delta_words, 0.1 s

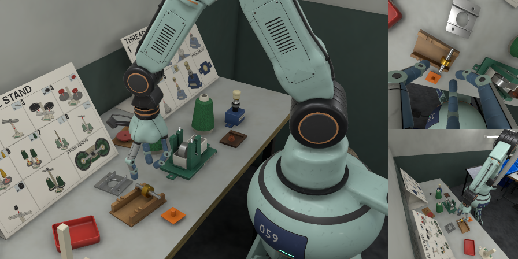R -90 696 976, 4 100 7, 62 -8 78, 40, tips 0 -58 146, 12 7 146, -11 6 146. Base. Camera 808, 2 52 85, 100 -3 0

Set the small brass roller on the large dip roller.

R left 1 down 24 near 4 tipaway 0 open 1t500500500i500500500m500500500
